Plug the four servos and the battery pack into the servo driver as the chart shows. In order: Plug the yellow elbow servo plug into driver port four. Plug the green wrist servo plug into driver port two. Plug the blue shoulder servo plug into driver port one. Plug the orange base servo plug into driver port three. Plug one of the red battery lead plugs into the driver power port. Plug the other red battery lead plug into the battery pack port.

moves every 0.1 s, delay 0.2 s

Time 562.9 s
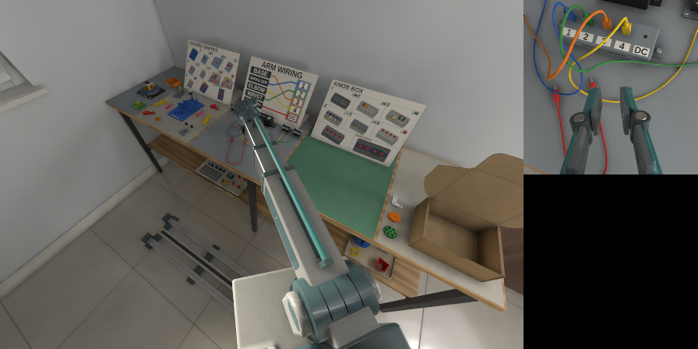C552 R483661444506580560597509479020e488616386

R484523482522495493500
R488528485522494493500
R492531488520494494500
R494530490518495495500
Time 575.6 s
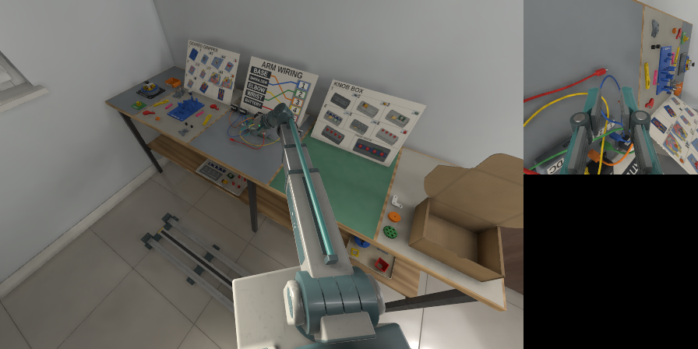C552 R476661442424558528457422545020e521628401

R478512498466530524500
R483518498465529524500
R487522498464528524500
R490524498466526522500
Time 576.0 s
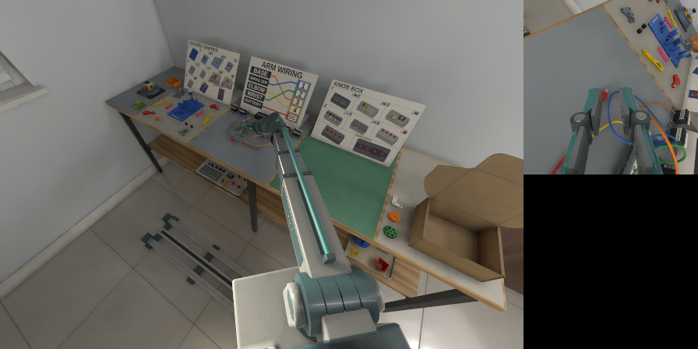C552 R467665442420549536503444583020e516636396

R493523498469523520500
R495518498477517515500
R497512499484512511500
R498506499
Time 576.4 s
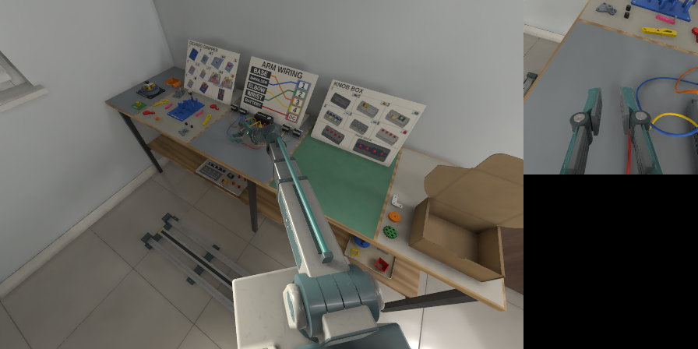C552 R464673441420543543541487590020e513646393

hold
R500501500499500500500
R500500500
hold
